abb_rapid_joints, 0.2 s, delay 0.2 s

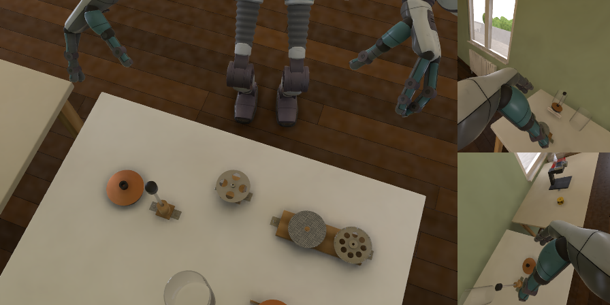R joints 117 79 -44 141 -108 108 -18, 583 -364 1140, 75 32 -58, 7 -91 -42, 119, tips 21 -14 152, 30 130 154, 6 130 155. L joints 108 68 -31 141 60 -91 113, 614 231 1199, 55 -54 -64, -77 -62 -14, 119, tips 21 13 152, 30 -127 155, 6 -128 154. Torso joints 291. Base. Camera 1139 17 2011, -40 -8 -92, -11 99 -4
T_ROB_R: MoveAbsJ [117.2,79.3,-44.4,140.5,-107.8,107.7,-17.8], vmax, fine, tool0;
T_ROB_R: g_MoveTo 119.0;
T_ROB_R: Set_thumb [21.3,-13.6,151.9];
T_ROB_R: Set_index [29.9,129.6,153.6];
T_ROB_R: Set_middle [5.7,130.2,154.5];
T_ROB_L: MoveAbsJ [107.7,67.8,-30.9,141.2,60.4,-90.9,112.8], vmax, fine, tool0;
T_ROB_L: g_MoveTo 119.0;
T_ROB_L: Set_thumb [21.4,12.5,152.2];
T_ROB_L: Set_index [29.8,-126.8,154.5];
T_ROB_L: Set_middle [5.8,-128.1,154.4];
Set_torso [291.3];
Set_base [0.0,0.0,0.0];

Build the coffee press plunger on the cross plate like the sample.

T_ROB_R: Set_thumb [21.2,-13.5,151.9];
T_ROB_L: MoveAbsJ [105.9,64.2,-36.9,136.7,56.7,-88.0,96.9], vmax, fine, tool0;
T_ROB_L: g_MoveTo 104.4;
T_ROB_L: Set_thumb [21.4,5.4,153.6];
T_ROB_L: Set_index [29.8,-122.8,154.5];
T_ROB_L: Set_middle [5.8,-120.3,154.4];
Set_base [0.3,0.0,0.0];
